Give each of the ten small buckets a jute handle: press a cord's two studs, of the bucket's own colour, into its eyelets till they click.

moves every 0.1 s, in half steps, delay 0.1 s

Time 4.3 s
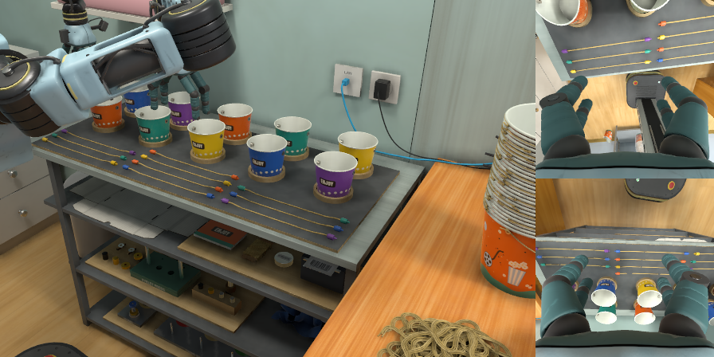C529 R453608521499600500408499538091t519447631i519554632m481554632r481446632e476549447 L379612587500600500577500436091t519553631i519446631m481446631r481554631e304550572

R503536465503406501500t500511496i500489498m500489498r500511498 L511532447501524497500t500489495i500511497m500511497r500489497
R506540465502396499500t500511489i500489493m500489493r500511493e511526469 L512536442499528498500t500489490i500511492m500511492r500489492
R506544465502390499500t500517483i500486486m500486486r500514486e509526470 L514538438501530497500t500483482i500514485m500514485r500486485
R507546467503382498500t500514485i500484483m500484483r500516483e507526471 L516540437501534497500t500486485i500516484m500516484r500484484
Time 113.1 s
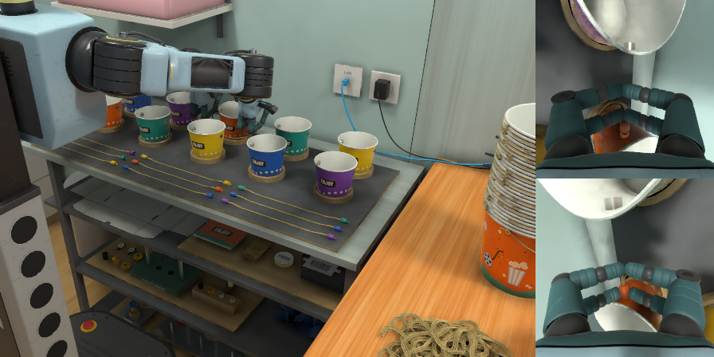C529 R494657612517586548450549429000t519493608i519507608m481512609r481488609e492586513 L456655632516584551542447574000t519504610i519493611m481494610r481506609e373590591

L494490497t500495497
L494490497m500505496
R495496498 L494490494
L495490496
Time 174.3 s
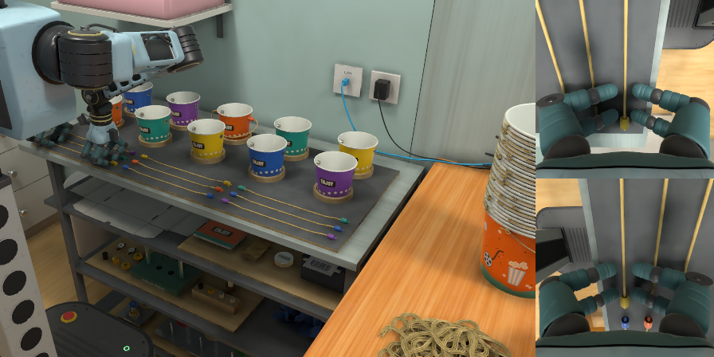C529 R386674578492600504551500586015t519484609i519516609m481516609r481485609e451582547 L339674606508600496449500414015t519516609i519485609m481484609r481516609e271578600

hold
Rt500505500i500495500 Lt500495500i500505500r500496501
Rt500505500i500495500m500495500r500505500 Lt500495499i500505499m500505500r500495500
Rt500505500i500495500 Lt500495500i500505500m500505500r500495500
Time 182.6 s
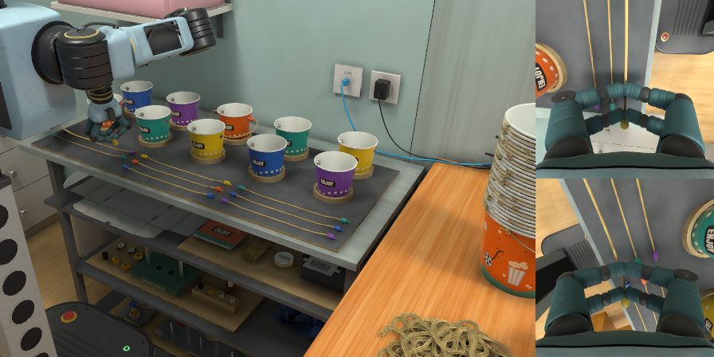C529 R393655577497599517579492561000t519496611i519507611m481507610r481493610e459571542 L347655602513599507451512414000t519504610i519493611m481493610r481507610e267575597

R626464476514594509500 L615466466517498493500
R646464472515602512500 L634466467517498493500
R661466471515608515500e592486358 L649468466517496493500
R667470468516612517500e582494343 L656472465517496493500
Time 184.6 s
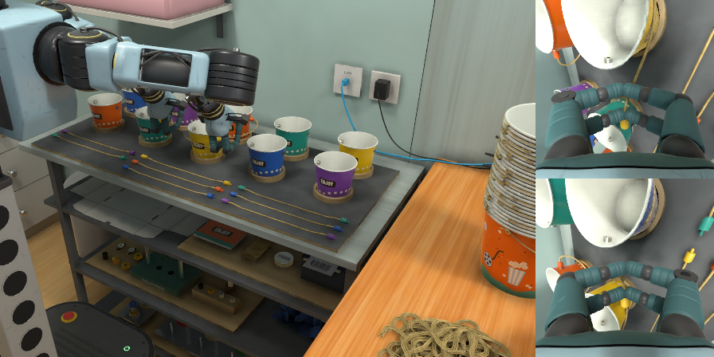C529 R479653568531585542466551421000t519496611i519507611m481507610r481493610e485575479 L437651594524585547462553424000t519504610i519493611m481493610r481507610e359580601

R515520549 L528516544
R514512543 L521512532
R511504533 L513508520
R508502523502500499500 L508506511
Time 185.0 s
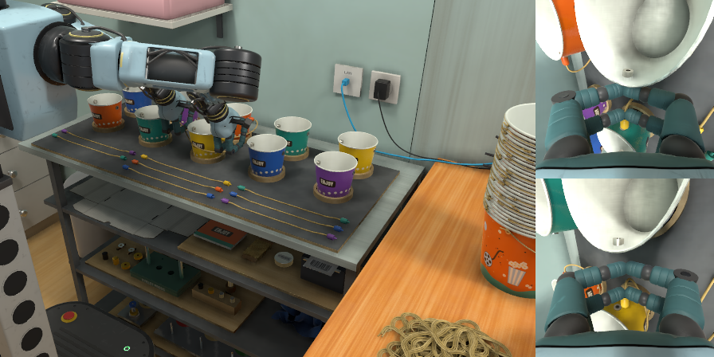C529 R482656576532585542462553424000t519496611i519507611m481507610r481493610e486577486 L442653600525583550462556426000t519504610i519493611m481493610r481507610e361582599

R503500514 L505502504
L503500501
hold
L502500499
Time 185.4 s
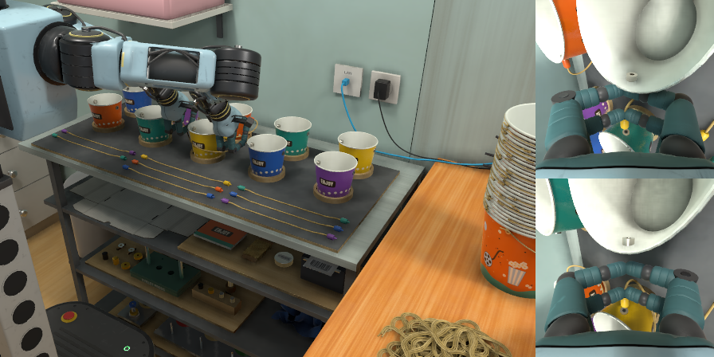C529 R482656577533584543462553424000t519496611i519507611m481507610r481493610e486577488 L443654601525583550462556426000t519504610i519493611m481493610r481507610e361582598

hold
hold
Li500508495
hold
hold
hold
hold
hold
hold
R497498499
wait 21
R498498501
hold
R496498502
R495498503
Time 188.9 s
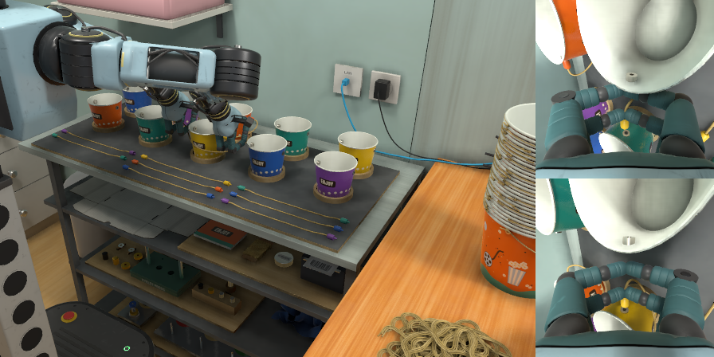C529 R482656578533584543462553424000t519496611i519507611m481507610r481493610e486577488 L443654601525583550462556426000t519504610i519493611m481493610r481507610e361582598

R492498502
R490498503498500501500
R490498503
R491498505
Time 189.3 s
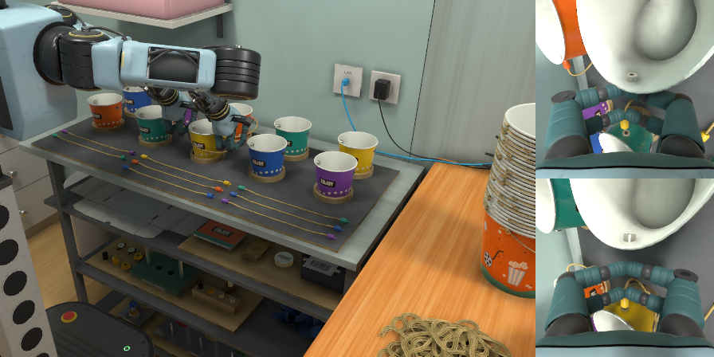C529 R481656578532585543462553424000t519496611i519507611m481507610r481493610e486577489 L443654601525583550462556426000t519504610i519493611m481493610r481507610e361582598

L499498498
hold
hold
hold
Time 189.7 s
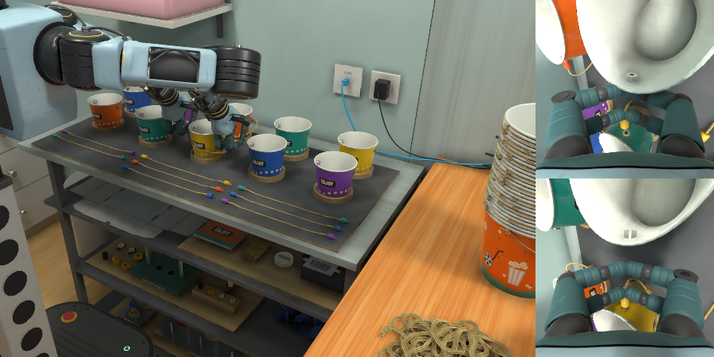C529 R481656579532585542461552424000t519496611i519507611m481507610r481493610e486577490 L443654601525583550462556426000t519504610i519493611m481493610r481507610e361582598

hold
hold
hold
hold
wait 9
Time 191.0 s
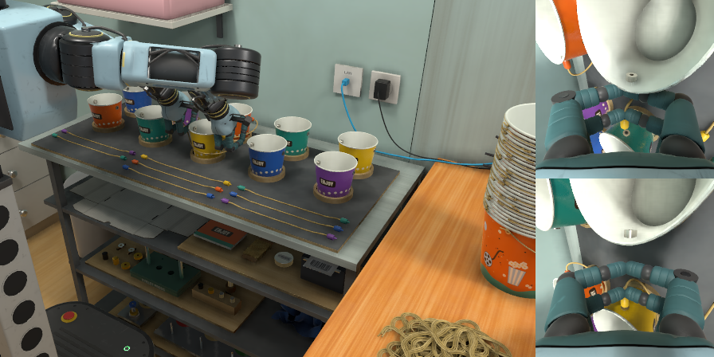C529 R481656579532585542461552424000t519496611i519507611m481507610r481493610e486577490 L443654601525583550462556426000t519504610i519493611m481493610r481507610e361582598

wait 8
Rt500506495i500491493m500493495r500507495
R494498501t500509493i500487490m500489492r500511492
Rt500511491i500483486m500486488r500514488
Rt500511491i500483486r500514488
Ri500483485m500486488r500514488
hold
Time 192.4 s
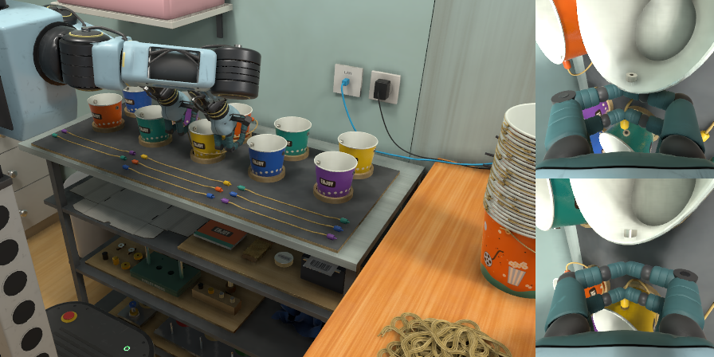C529 R481656579532585542461552424000t519497610i519506611m481506609r481494609e486577490 L443654601525583550462556426000t519504610i519493611m481493610r481507610e361582598

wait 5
R494498501 L501500497
R492498502 L502500495
R488498504 L503500494
R488498507 L505500493
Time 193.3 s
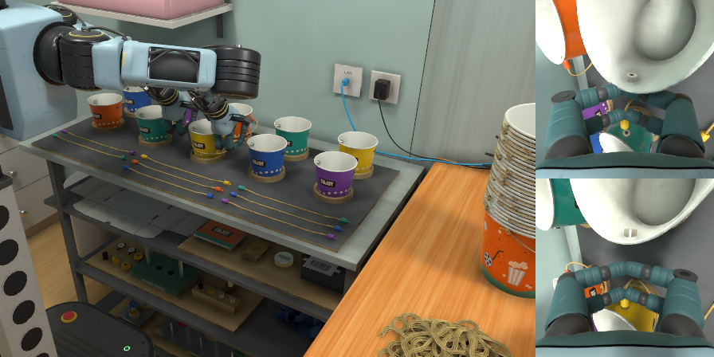C529 R481656579532585542461552424000t519497610i519506611m481506609r481495609e486577490 L443654601525583550462556426000t519504610i519493611m481493610r481507610e361582598

R484498508 L507500492
R482500509 L510500488
R482500509 L512502489t500496497
R484500508 L511502487
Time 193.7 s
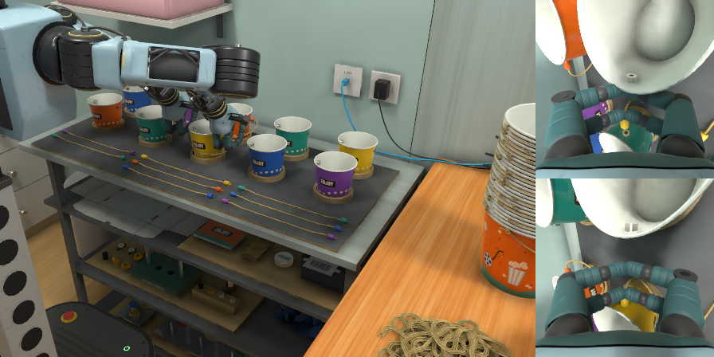C529 R480656579532585542461552424000t519497610i519506611m481506609r481495609e486577491 L443654601525583550463556426000t519503610i519493611m481493610r481507610e362582597

R484498508 L511502487
L511502487
R484496508
hold
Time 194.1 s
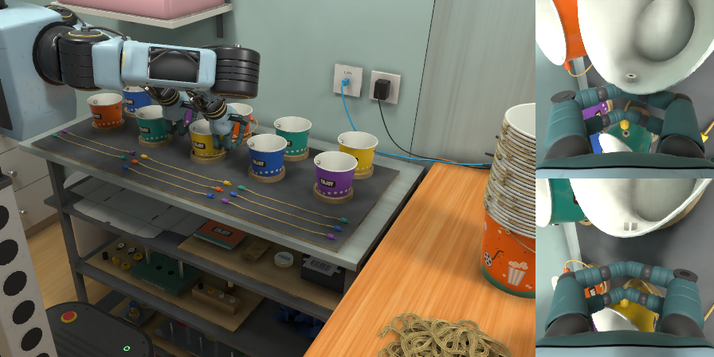C529 R480656579532585542461552424000t519497610i519506611m481506609r481495609e486577491 L444654600525583550463556426000t519503609i519493611m481493610r481507610e362582597

R484496508502498499500
hold
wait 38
R488498504500500500500t500509492i500486488m500489490r500511490 L507500492
R494498501t500508494i500487490m500490492r500510492 L503500496
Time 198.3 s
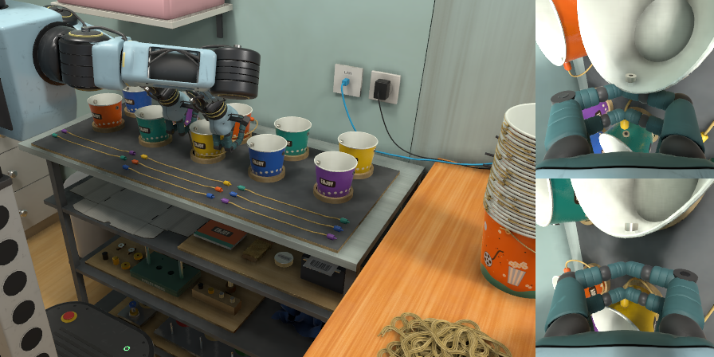C529 R480656579532584543462553424000t519497610i519506611m481506609r481495609e486578491 L444654600525583550462556426000t519503609i519493611m481493610r481507610e362582597

R496498500t500503495i500492492m500495494r500505494 L498498501499500498500
R497498499t500494498i500502496m500504498r500496498 L494494506498498496500
Rt500488499i500510498m500510500r500489500 L487484509494498492500
Rt500488500m500511500r500489500 L481476510490496485500
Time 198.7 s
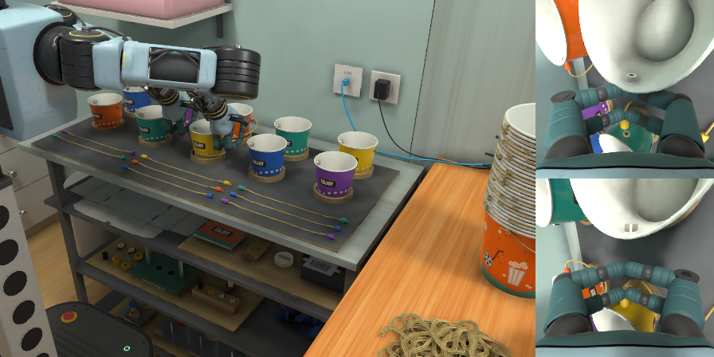C529 R480656579532585543462553424002t519491608i519509608m481510608r481490608e486578490 L444653601527583549464555425000t519504610i519493611m481493610r481507610e361582599

Ri500508501r500491501 L478470509485490481500i500508495
R497498499500502500500t500497500m500504500r500496500 L481472508482480475500i500508494
R496498500502502504500r500499500 L488474507479466473500
R494500501502502508500i500501500 L493478504477450469500
